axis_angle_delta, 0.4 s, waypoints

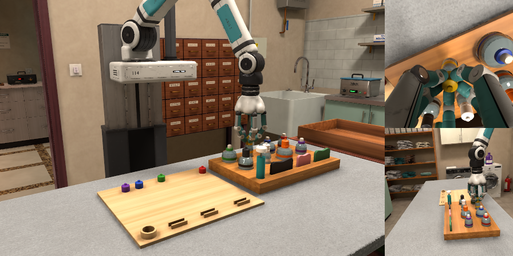R 499 248 101, -1 0 -100, 95 32 -1, 19, tips 0 -15 146, 16 -5 146, 11 15 146, -11 15 147, -15 -5 147. Base. Camera 1358 -375 382, -88 42 -23, 43 90 -1

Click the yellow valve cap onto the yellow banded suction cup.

position: -0.1 0.0 -0.7; gripper: 2.2; thumb: 0.0 -0.2 0.1; index: 0.1 0.0 0.0; middle: 0.1 0.2 0.0; ring: -0.1 0.2 0.0; little: -0.1 0.0 0.0
base: 0.0 0.0 0.0
